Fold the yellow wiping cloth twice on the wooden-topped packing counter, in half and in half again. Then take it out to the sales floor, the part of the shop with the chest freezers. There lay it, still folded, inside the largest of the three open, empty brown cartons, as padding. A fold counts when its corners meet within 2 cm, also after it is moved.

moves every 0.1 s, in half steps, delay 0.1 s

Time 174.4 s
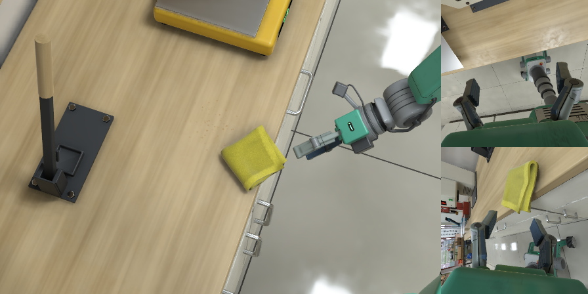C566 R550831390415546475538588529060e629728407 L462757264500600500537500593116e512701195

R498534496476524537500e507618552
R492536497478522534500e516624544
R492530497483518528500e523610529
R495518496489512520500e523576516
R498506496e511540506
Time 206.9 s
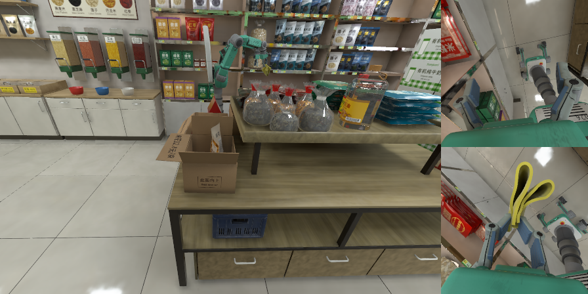C529 R629535812533593519420538453009e538479757 L618543898500600500505500400116e537480923

B575499498
B576500499
B577500499
B577500499
B576500499
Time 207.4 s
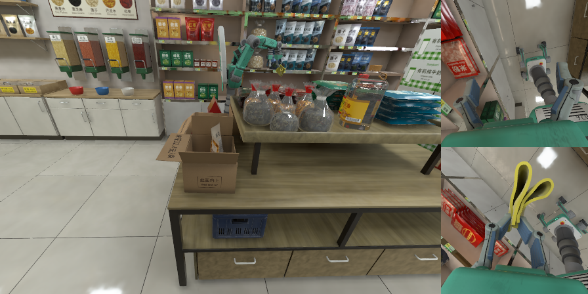C529 R669534813533593519420538453009e579479759 L659543898500600500504500400116e578480925

B576500499
B577500499
B576500499
B575500499
B574500499
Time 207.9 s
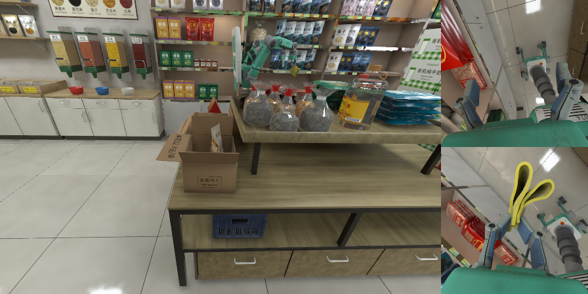C529 R710534815533593519420538453009e620479760 L700543900500600500504500400116e619479926

B573500499
B571500499
B570500498
B568500498
B566500499
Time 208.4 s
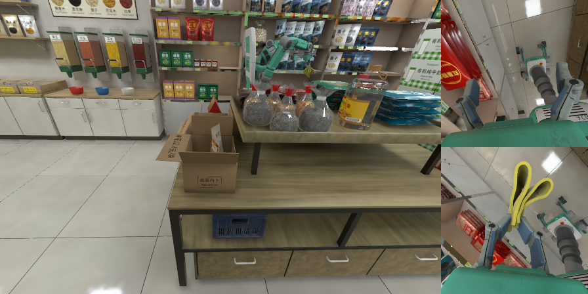C529 R749534815533593518420538454009e658479761 L739543901500600500503500400116e659479927

B564500500
B562500499
B559500499
B556500499
B553500499
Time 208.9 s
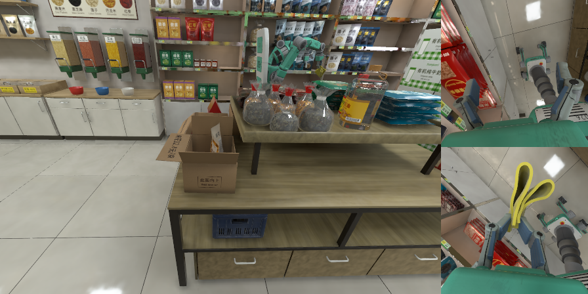C529 R783535816533593518420538454009e692479762 L774543901500600500503500400116e693479928

B550500499
B547500499
B544500500
B541500500
B536500499
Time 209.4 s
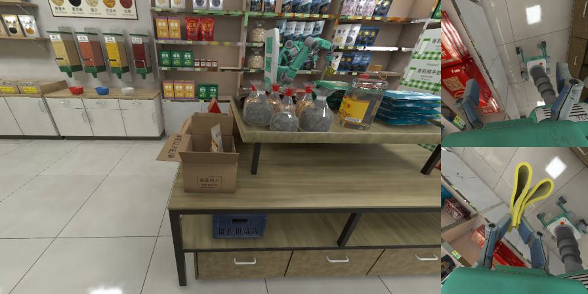C529 R810535816533593518419538454009e718479763 L800543902500600500503500400116e720479929

B533500499
B529500500
B526500500
B521500499
B517500499
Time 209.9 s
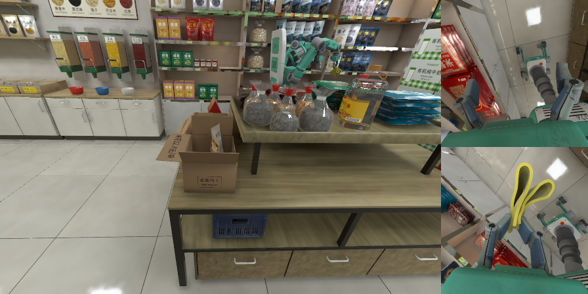C529 R827535817533593518419538454009e735479763 L818543902500600500503500400116e737479929

B514500500
B510500500
B505500500
B502500500
B503500500
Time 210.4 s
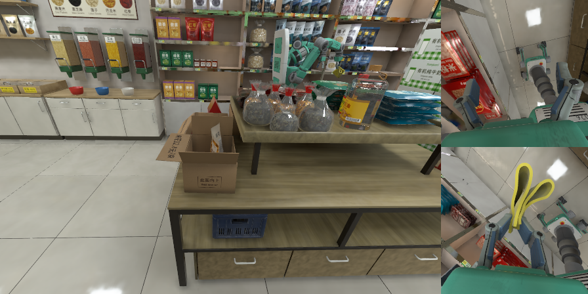C529 R834535817533593518419538454009e742479763 L825543902500600500502500400116e744479929

B506500500
B511500500
B515500500
B519500500
B523500500
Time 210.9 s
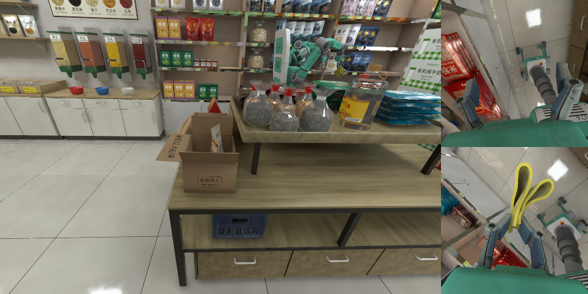C529 R837534817533593518419538454009e746479764 L828543902500600500502500400116e748480930

B527500501
B530500501
B534500500
B538500500
B541500500
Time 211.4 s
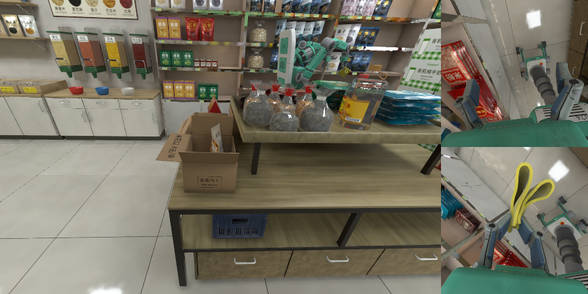C529 R852534817533593518419538454009e761479764 L843543903500600500503500400116e763480930

B544500500
B547500501
B551500501
B554500500
B556500500
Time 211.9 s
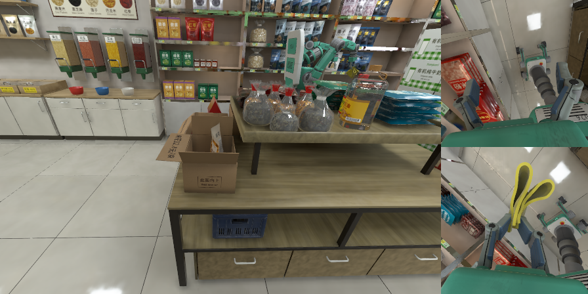C529 R877534818533593518420538454009e786479765 L867543903500600500503500400116e787480931

B559500501
B562500501
B564500500
B566500500
B568500501
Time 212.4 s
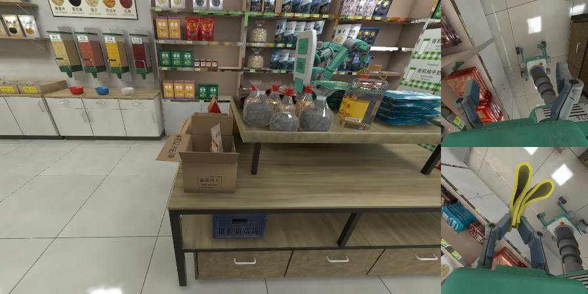C529 R909534819533593518420538454009e818479766 L900543904500600500503500400116e819480932

B570500501
B572500501
B573500500
B574500500
B575500501
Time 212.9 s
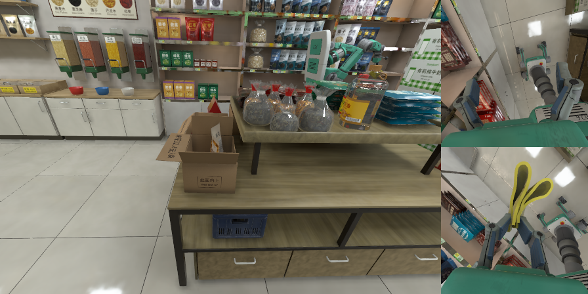C529 R947534821533593518420538454009e856479767 L938543906500600500503500400116e857480933

B576500501
B577500501
B577500501
B577500501
B577500500
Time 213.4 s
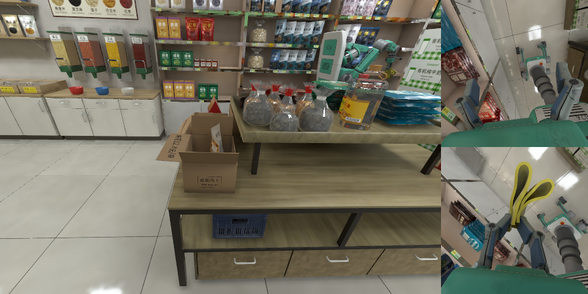C529 R988534822533593519420538454009e897479768 L979543907500600500503500400116e898480934

B577500500
B576500501
B576500501
B575500500
B573500500
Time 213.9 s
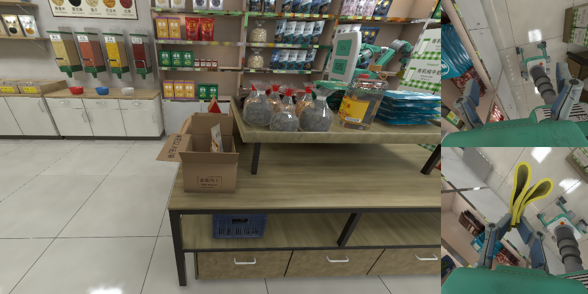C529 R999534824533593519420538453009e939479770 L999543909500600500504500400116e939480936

B572500501
B570500501
B569500501
B567500501
B565500500
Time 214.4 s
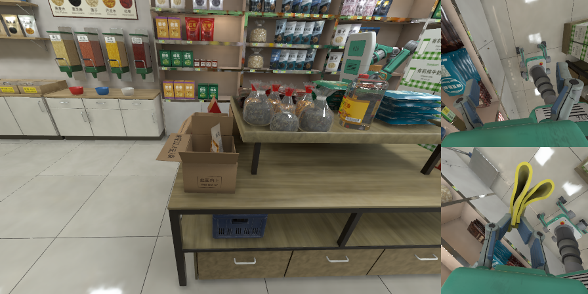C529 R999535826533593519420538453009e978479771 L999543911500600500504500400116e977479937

B562500500
B560500501
B558500501
B555500500
B552500500
